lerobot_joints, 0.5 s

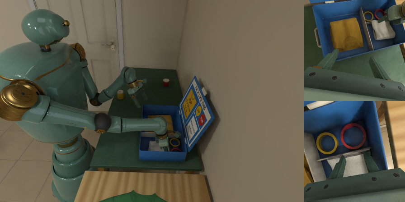R joints 54 -20 7 36 135 80 171, 634 -73 806, 30 0 -96, -1 -100 0, 49. L joints 20 -10 1 124 126 145 98, 468 173 957, 45 -21 -87, -43 -90 0, 86. Torso joints 358. Base. Camera 512 -675 1597, 2 80 -59, 100 2 5
{"right_j1.pos": 53.8, "right_j2.pos": -19.5, "right_j3.pos": 6.7, "right_j4.pos": 35.9, "right_j5.pos": 135.1, "right_j6.pos": 80.0, "right_j7.pos": 170.9, "right_grip.pos": 44, "left_j1.pos": 19.9, "left_j2.pos": -9.7, "left_j3.pos": 1.1, "left_j4.pos": 124.3, "left_j5.pos": 125.7, "left_j6.pos": 144.8, "left_j7.pos": 98.0, "left_grip.pos": 78, "t1.pos": 357.6, "forward.pos": 0.0, "left.pos": 0.0, "turn_left.pos": 0.0}

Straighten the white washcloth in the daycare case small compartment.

{"right_j1.pos": 53.3, "right_j2.pos": -19.5, "right_j3.pos": 7.2, "right_j4.pos": 34.7, "right_j5.pos": 135.3, "right_j6.pos": 77.8, "right_j7.pos": 171.8, "right_grip.pos": 44, "left_j1.pos": 19.9, "left_j2.pos": -9.7, "left_j3.pos": 1.1, "left_j4.pos": 124.3, "left_j5.pos": 125.7, "left_j6.pos": 144.8, "left_j7.pos": 98.0, "left_grip.pos": 78, "t1.pos": 357.6, "forward.pos": 0.2, "left.pos": 0.0, "turn_left.pos": 0.0}
